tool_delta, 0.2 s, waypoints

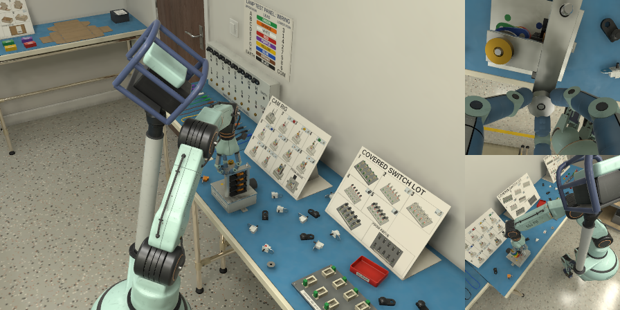R -28 1099 1556, -1 100 0, 22 0 -97, 22, tips 0 -20 146, 16 9 147, -16 9 147. Base. Camera 1284, 0 55 83, 100 1 0

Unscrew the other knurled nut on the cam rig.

R500500500500500488485t500516492i478488487m521487487 B500500500
